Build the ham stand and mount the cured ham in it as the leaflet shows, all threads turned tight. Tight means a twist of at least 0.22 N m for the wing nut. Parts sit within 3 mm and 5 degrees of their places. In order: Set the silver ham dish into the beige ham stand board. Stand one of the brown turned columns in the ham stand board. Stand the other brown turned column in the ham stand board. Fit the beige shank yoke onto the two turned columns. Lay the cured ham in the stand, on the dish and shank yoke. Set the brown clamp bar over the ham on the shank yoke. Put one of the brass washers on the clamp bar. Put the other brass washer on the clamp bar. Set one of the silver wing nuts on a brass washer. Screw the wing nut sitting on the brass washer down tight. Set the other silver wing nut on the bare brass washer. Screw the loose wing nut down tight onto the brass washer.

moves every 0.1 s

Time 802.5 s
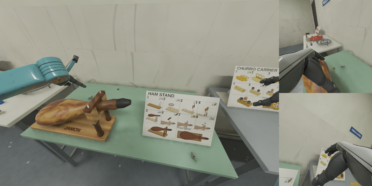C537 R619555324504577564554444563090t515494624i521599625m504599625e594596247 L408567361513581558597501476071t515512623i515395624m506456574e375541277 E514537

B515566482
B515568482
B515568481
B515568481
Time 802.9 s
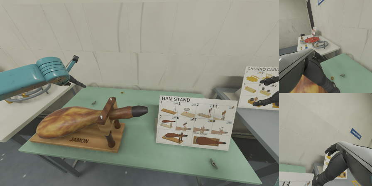C537 R619555324505577564554444563090t515494624i521599625m504599625e595596247 L408568361513581558597501476071t515512623i515395624m506456574e376541277 E514537

B515567481
B515565482
B514562482
B513559483
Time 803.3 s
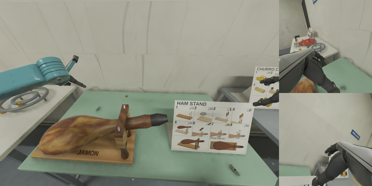C537 R619555324505577564554444563090t515494624i521599625m504599625e594596247 L408568361513581558597501476071t515512623i515395624m506456574e376541277 E514537

B512555485
B511551486
B510545487
B509539489
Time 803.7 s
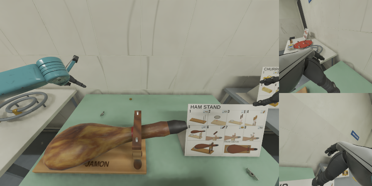C537 R619555324505577564554444563090t515494624i521599625m504599625e594596247 L408568361513581558597501476071t515512623i515395624m506456574e375541278 E514537

B507532491
B505526493
B504519495
B502511497
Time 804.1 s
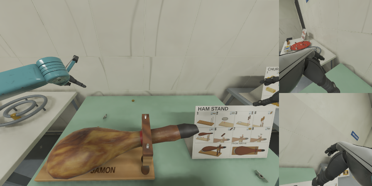C537 R619555324505577564554444563090t515494624i521599625m504599625e592596247 L408568361513581558597501476071t515512623i515395624m506456574e374541279 E514537

hold
hold
hold
hold
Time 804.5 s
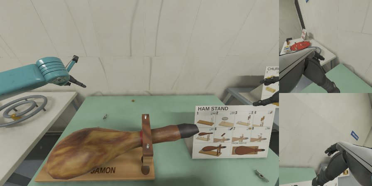C537 R619555324505577564554444563090t515494624i521599625m504599625e591596248 L408567361513581558597501476071t515512623i515395624m506456574e373541279 E514537

L500503500i500501500
L503513498497498500500t501495501i500506501
L506526495493496500500t501489501i500511501
L509539493489494500500t500489501i500510500
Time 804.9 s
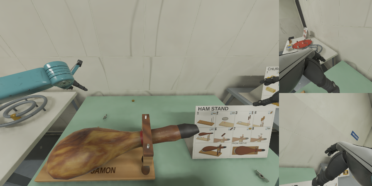C537 R619555324505577564554444563090t515494624i521599625m504599625e591596248 L410575359511584553598500480059t516505624i515406627m506456574e374542281 E514537

L511547492487493501500t500489499
L511551491486492501500t500490494i500508491
L511552491486492501500t500488487i500511484
L512553490485493501500t500488484i500511483e518513520
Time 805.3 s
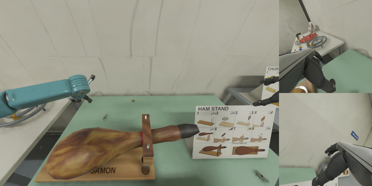C537 R619555324505577564554444563090t515494624i521599625m504599625e591596248 L414597355505593536600498491037t516490616i516420614m506456574e380548289 E514537

L512553490485493500500t500490487i501509489
L512552491486492500500t499497498i500501499
L511553491486492501500t500492498i501507497m500500498
L511552491486492501500t500498498i500502499m499500500
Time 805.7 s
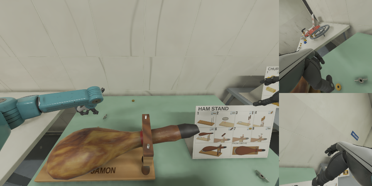C537 R619555324505577564554444563090t515494624i521599625m504599625e591596248 L419620350501599516600498503025t516481609i516427608m506456573e389555297 E514537

L511550491487493500500t501499497m500500501
L509540493490495500500t501500499
L506527496493496500500t501496499i501505499m500500499
L503516497495497500500t500499500i500500501m500501500
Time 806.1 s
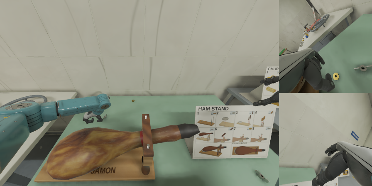C537 R619555324505577564554444563090t515494624i521599625m504599625e591596248 L422635347500600502599500511021t517479606i517429607m506456574e398564301 E514537

L502510498t500498499i500503499m500500499
L501506499499500500500t500501500i500497501m500500501
L501503500i500498500
hold
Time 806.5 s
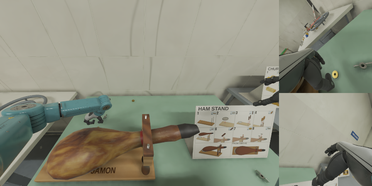C537 R619555324505577564554444563090t515494624i521599625m504599625e591596248 L423637346500600500599500511022t517479606i517428607m506456574e400565301 E514537

L500500500
Le501496502
hold
hold
